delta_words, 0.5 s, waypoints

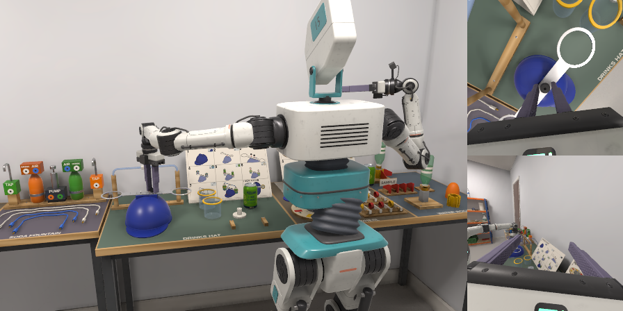R 462 140 1611, -94 7 34, 35 7 93, 128. L -358 548 1527, 0 100 0, 79 0 -61, 33. Base. Camera 693, 0 26 97, 100 1 0

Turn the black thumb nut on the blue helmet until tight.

R right 0 L right 0 ccw 65 B500500500
